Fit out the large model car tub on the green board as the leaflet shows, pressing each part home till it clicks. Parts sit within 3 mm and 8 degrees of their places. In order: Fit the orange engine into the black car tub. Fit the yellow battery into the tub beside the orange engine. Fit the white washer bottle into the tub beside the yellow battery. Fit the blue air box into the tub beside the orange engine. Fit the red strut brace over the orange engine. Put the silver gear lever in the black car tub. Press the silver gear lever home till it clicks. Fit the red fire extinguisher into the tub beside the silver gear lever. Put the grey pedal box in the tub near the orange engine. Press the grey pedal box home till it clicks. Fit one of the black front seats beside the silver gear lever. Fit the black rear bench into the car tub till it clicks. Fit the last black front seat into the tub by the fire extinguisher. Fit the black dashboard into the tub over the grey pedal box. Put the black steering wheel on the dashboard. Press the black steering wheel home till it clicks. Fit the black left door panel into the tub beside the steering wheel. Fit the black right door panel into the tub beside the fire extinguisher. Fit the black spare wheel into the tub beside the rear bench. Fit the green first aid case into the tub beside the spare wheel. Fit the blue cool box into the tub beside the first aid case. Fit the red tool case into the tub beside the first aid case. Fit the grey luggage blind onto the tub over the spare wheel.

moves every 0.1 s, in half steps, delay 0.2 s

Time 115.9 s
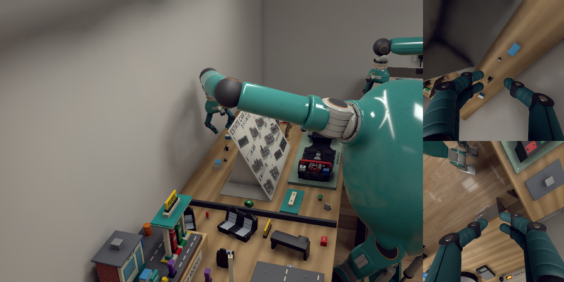C528 R669686679499600500434500575020t500481645i512518647m488518647e742629663 L502690636515597517406519474034t500527645i512475646m488475646e511619555

L500496500500500500500e510472510
Le512472512
Le512474514
Le512474512
Le514472513
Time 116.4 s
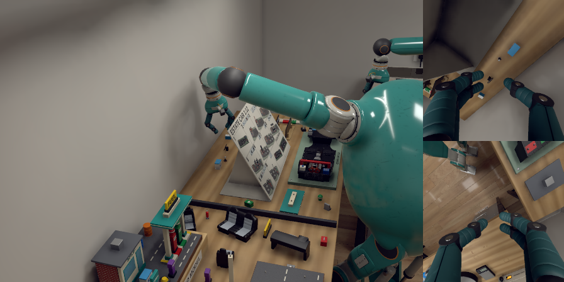C528 R669686679499600500434500575020t500481645i512518647m488518647e742629663 L502690636515597516406519473034t500527645i512475646m488475646e514612558

Le515470517
hold
Le507488505
hold
hold
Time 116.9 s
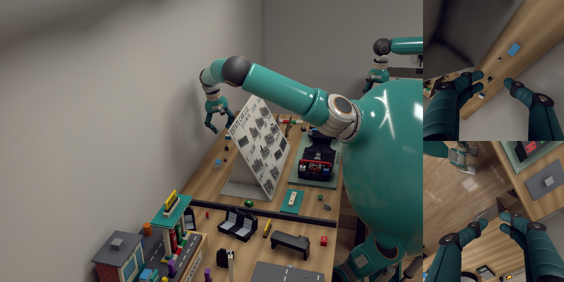C528 R669686679499600500434500575020t500481645i512518647m488518647e742629663 L502690636516597517406520474034t500527645i512475646m488475646e517607561

hold
L500502500i500501500m500501500
L500514500t500496500i500505500m500505500e494512499
L500530500e488524500
L498548500t500496500i500505500m500505500e483536503
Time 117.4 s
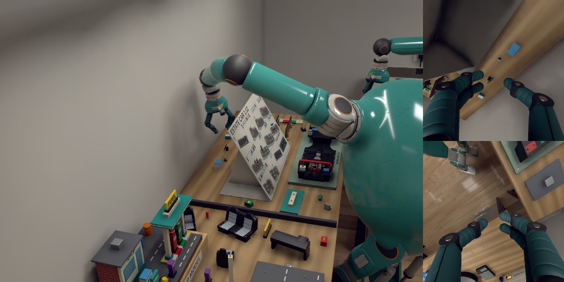C528 R669686679499600500434500575020t500481645i512518647m488518647e742629663 L502690636515597517406519474034t500527645i512476646m488476646e517607561

L498556500i500500501m500499500e484538501
L500556498t500496499i500503499m500503499e486536501
L502544500t500498500i500501500m500501500e489528504
L502530500t500496499i500505499m500504499e491522503
L500518500t500491497i500508498m500508498e494516501
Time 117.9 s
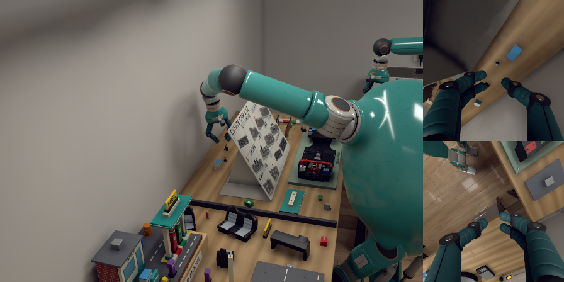C528 R669686679499600500434500575020t500481645i512518647m488518647e742629663 L502703635516597516406519473024t500521645i512480647m488480646e513616561

L500512500t500499500i500502500m500501500e496510497
L500506500t500502502i500497501m500498501e496510499
L500502500t500505502
hold
hold
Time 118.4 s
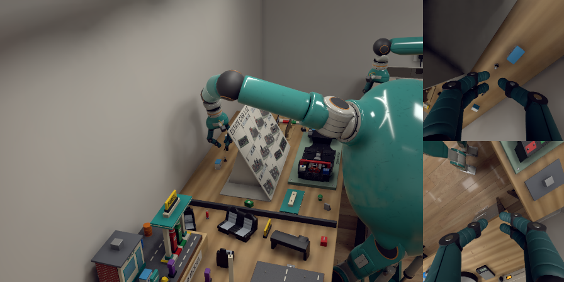C528 R669686679499600500434500575020t500481645i512518647m488518647e742629663 L502707636515597516406519474018t500518645i512483646m488483646e512619561

hold
hold
L502500502500510500500
L501498504500522500500e495516505
L503498507498534500500
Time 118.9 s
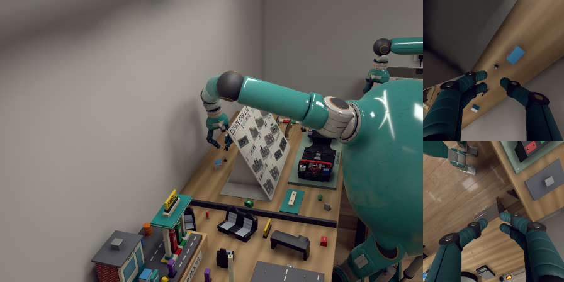C528 R669686679499600500434500575020t500481645i512518647m488518647e742629663 L502707636516597516405519476022t500520645i512481647m488481646e512619561

L503498507498544502500
L504498509500552500500
L504504509500554500500
L505522507500542500500
L503538505500526498500
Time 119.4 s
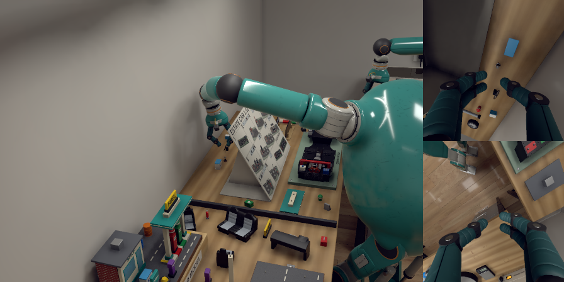C528 R669686679499600500434500575020t500481645i512518647m488518647e742629663 L503707637520598507403519517022t500520645i512481647m488481646e512623567

L500536502
L498524502
L500512500
L502508500
hold
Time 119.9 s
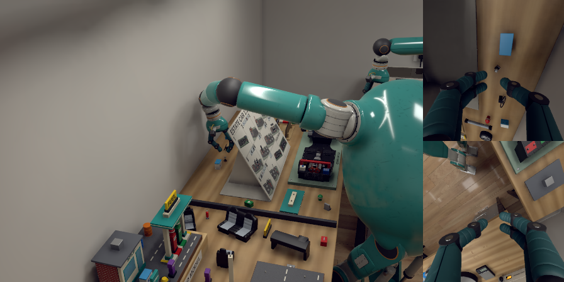C528 R669686679499600500434500575020t500481645i512518647m488518647e742629663 L503714638522597505406520528022t500520645i512481647m488481646e511627570

hold
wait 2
L500500500500502500500
hold
hold
L498512500
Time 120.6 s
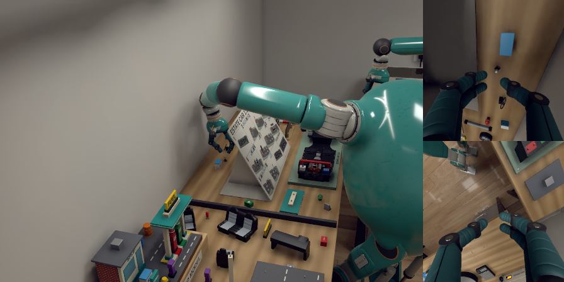C528 R669686679499600500434500575020t500481645i512518647m488518647e742629663 L503715638522597505406520529022t500520645i512481647m488481646e511628571

L496524499
L496532499
L500534502
L502528500
L500516500
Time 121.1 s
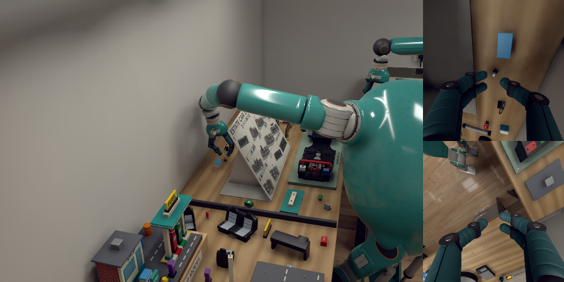C528 R669686679499600500434500575020t500481645i512518647m488518647e742629663 L502720638522597505406520529022t500520645i512481647m488481646e511631572

L498508500
L500504500
L500502500
hold
hold
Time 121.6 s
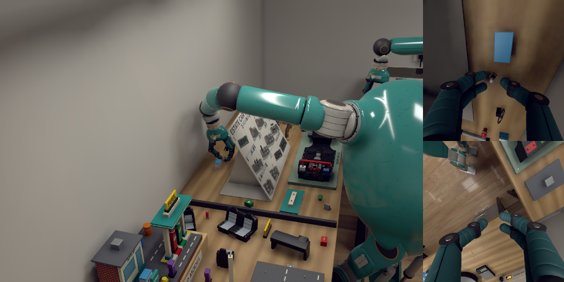C528 R669686679499600500434500575020t500481645i512518647m488518647e742629663 L503724638522597505406520529022t500520645i512481647m488481646e511632573

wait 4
L500500500500498500500
Lt500497500i500505500m500504500
Lt500496500
Lt500496500i500506500m500505500
Lt500496500i500506499m500505500
Lt500496500i500506500m500505500
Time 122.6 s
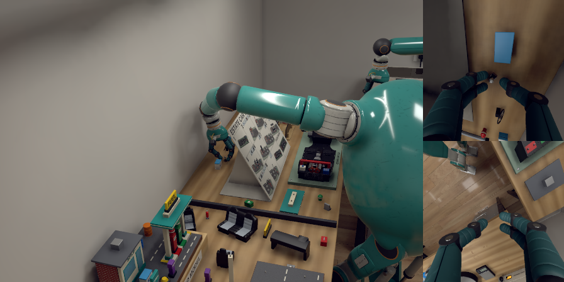C528 R669686679499600500434500575020t500481645i512518647m488518647e742629663 L503724638522597505406520528016t500517645i512485647m488484646e511632573

Lt500496500i500505500m500505500
Lt500496500i500505500m500505500
Lt500496500i500505500m500505500
Lt500496500i500505500m500505500
Lt500496500m500504500
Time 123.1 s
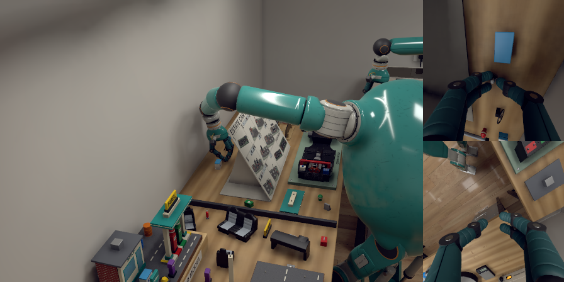C528 R669686679499600500434500575020t500481645i512518647m488518647e742629663 L503724638522597505406520528003t500512645i512492647m488491647e511632573

Lt500496500
Lt500498499i500503498m500501499
Lt500497498i500505497m500502498
hold
Lt500496498i500505498m500503499
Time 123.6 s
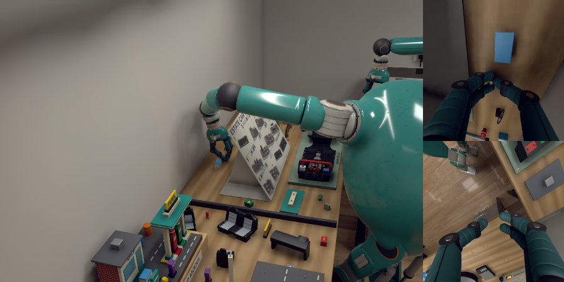C528 R669686679499600500434500575020t500481645i512518647m488518647e742629663 L503724638522597505406520528000t500508645i512495647m488496646e511632573

hold
Lt500499500i500501500m500501500
hold
hold
L500486500
